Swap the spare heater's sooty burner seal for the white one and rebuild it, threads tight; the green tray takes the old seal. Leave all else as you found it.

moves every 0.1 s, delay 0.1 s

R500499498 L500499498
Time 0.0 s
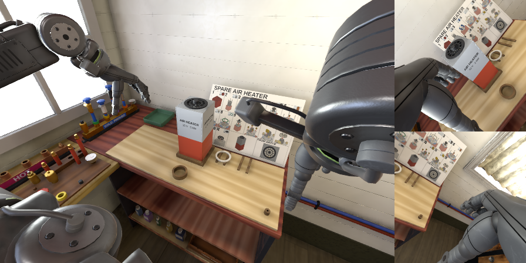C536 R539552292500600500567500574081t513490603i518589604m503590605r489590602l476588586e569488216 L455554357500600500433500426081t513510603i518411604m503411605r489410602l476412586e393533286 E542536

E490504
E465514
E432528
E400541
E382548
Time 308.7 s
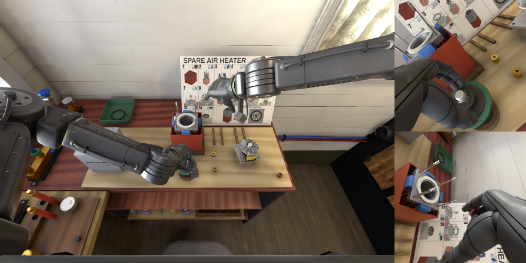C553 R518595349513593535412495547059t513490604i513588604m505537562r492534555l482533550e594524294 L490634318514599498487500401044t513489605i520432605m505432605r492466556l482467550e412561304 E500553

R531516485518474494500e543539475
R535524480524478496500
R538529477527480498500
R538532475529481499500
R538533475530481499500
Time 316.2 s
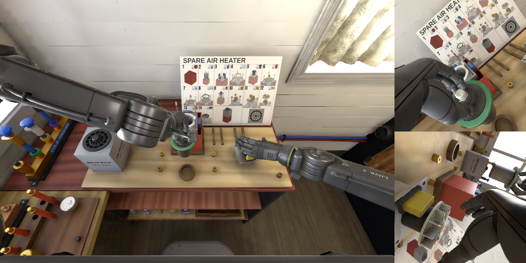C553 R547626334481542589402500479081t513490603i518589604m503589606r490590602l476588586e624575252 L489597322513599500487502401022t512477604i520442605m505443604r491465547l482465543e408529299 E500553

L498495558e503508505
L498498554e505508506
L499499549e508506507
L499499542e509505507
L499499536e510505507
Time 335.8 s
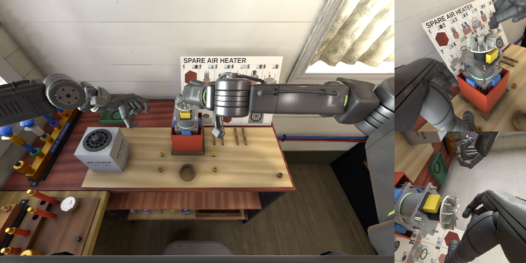C553 R501589346518577562406494534022t513515591i514565592m505536563r492534555l482533550e589556303 L459601337545587481462499408026t514488591i514436592m505463563r491467556l482467550e379547271 E500553

R527503485474523513500i500495500 L509538478500480501500t500496500i501505500
R526504485474522512500i500496500 L509538478500479501500i501503500
R525508486474522513500 L508538479501479501500t500501500i500503500
R523513488475522514500t500502500 L508537480501478501500t500499500
R519525491478522517500t500501500i501497499m500500499 L508536481501479500500t500496499
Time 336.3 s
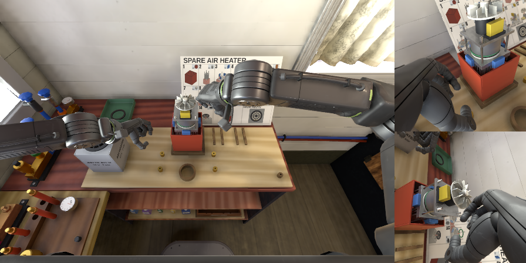C553 R511592339515596525423496563014t514520590i514557592m505536563r492534555l482533550e596556299 L461617329547588494489499401017t514482591i515443592m505463563r491467556l482467550e378553270 E500553

R515538495481523520500t500499500i500500499 L508535482501479500500i500504499m500500499r500500499
R511549498484523523500t500501499i500498499 L507534484501481500500t500500499i500500499m500500499
R508555500486523524500t500501500i499501500e515537477 L506532486501482501500t501500500i500499500m501500500e511527512
R506558500487523525500i500501501e513537476 L505531489501487501500t501499500m500500501e511523511
R505560500487523525500 L504529492t500498500e510519509
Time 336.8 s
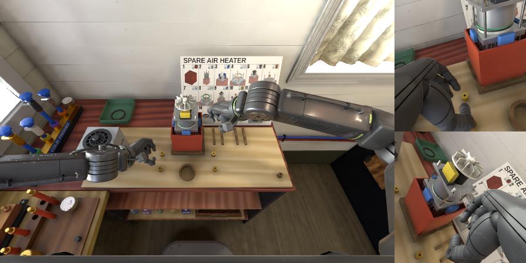C553 R515609337489599498448496585012t514522590i514556591m505536562r492534555l482533550e603567292 L464631323546588507516499401014t514480590i514443591m506464562r492467555l482467550e380565272 E500553

R505561500487523525500 L502528495501497500500e508516506
R505560499487523524500 L501526496
R504557499490518519500 L500523497
R503553499 L500520498
R502546499 L500518499
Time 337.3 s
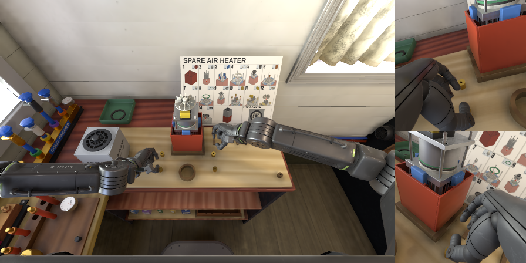C553 R516633338456589490477499597012t514522590i514557592m505536562r492534555l482533550e606582282 L465642322546588510520500402012t514478590i514443592m505464563r492467555l482467550e383572274 E500553

R501539499 L500516500
R500531499 L500513499
R500525498 L500511499
R500517498 L500508499
hold
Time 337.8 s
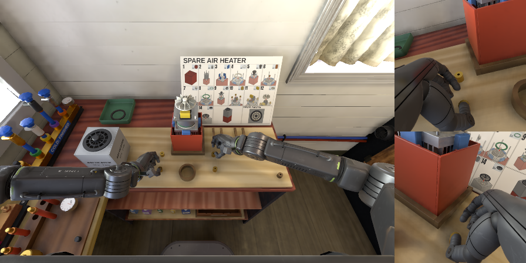C553 R516647337454588490479500598012t514522590i514557592m505536562r492534555l482533550e603590279 L465648322546588510520500402012t514478590i514443592m505464563r492467555l482467550e385576275 E500553

R500503499
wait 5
R499499500
hold
hold
hold
